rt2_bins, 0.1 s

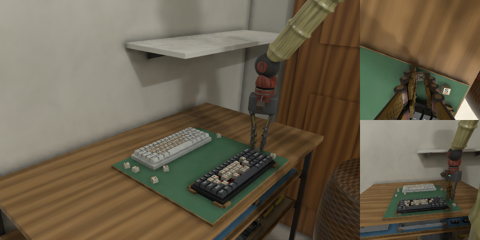R 434 87 38, 0 0 -100, -83 -56 1, 14. Camera -173 912 512, 73 -57 -37, -61 -79 2

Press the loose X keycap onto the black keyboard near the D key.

0 128 128 128 129 128 127 234
